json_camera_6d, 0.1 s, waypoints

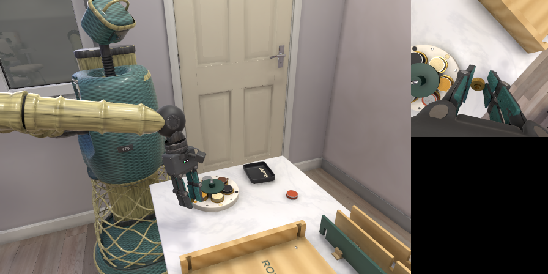R -44 175 779, 23 94 24, -71 33 -62, 29. Camera 574, -6 -90 -43
{"arm": {"position": [-0.044, 0.175, 0.779], "rotation": [0.666, 0.026, -0.746, -0.711, 0.327, -0.623], "gripper": 0.029}}

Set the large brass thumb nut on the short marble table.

{"arm": {"position": [-0.044, 0.186, 0.771], "rotation": [0.574, -0.231, -0.785, -0.711, 0.335, -0.618], "gripper": 0.020}}
